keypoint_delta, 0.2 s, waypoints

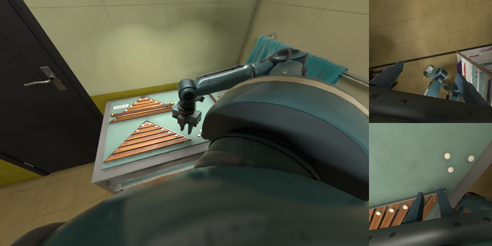R 7 442 353, -1 100 0, 86 1 -50, 28. L -486 265 -246, -1 100 0, 13 0 99, 110. Base. Head -51 48. Camera 503, 0 75 67, 100 0 0

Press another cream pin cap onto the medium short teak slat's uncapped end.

R554500495502500500502500500 L500500500 B500500500
